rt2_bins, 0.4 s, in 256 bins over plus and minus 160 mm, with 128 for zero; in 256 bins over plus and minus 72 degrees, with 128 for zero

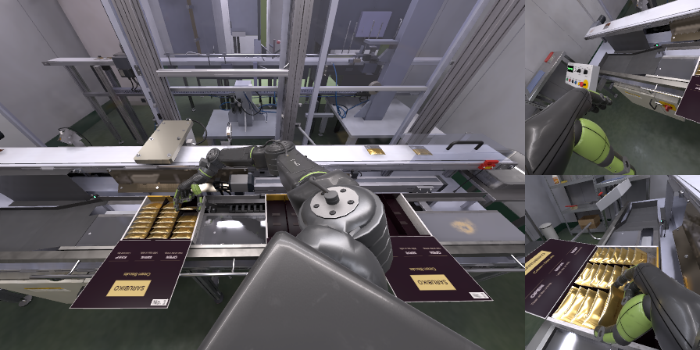R 520 -226 58, -41 60 -69, 83 55 0, 44, tips 16 7 124, 15 88 125, 6 44 68, -10 41 61, -21 40 55. L 450 253 360, 0 0 -100, -100 0 0, 96, tips 15 12 123, 21 -106 124, 4 -106 125, -13 -107 122, -28 -104 102. Base. Head -56 45. Camera 69 -68 625, 39 -59 -71, -83 -56 0

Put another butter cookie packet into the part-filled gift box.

0 127 128 124 128 128 128 142 128 124 128 128 131 128 128 128 128 128 128 128 128 128 128 128 128 128 128 128 128 0 128 128 128 128 128 128 128 128 128 128 128 128 128 128 128 128 128 128 128 128
